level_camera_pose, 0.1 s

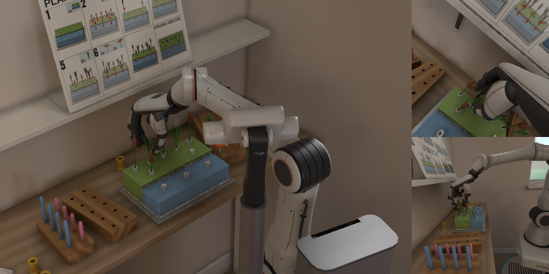R -164 1143 1569, -9 100 3, -75 -9 66, 34, tips 21 39 176, 33 94 178, 9 94 178, -14 57 94, -30 56 84. Base. Camera 1292, 0 58 81, 100 0 0
R459786642491600503425491566034t500500500i500500500m500500500r500500500l500500500 B500500500

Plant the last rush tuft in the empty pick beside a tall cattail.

R459785642491599505425490566034t500499500
